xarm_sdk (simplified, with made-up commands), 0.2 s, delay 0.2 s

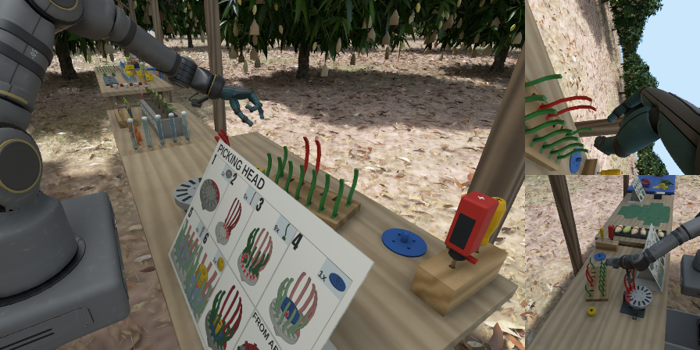R 562 233 259, 32 -52 -79, 94 12 31, 15, tips 13 20 104, 13 59 105, 5 37 62. Base. Camera 209 -437 479, 43 78 -46, 87 -49 0
arm.set_servo_cartesian([562.3, 232.6, 259.3, 158.8, 32.0, 85.7])
arm.set_gripper_position(160)
arm.move_thumb(12.8, 20.2, 104.3)
arm.move_index(12.7, 59.1, 105.1)
arm.move_middle(5.0, 36.7, 61.9)
base.move(0.0, 0.0, 0.0)

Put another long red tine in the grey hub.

arm.set_servo_cartesian([674.6, 210.4, 229.8, 159.2, 21.6, 98.7])
arm.set_gripper_position(157)
arm.move_thumb(12.6, 20.4, 104.3)
arm.move_index(12.6, 59.3, 105.0)
arm.move_middle(4.7, 36.7, 62.2)
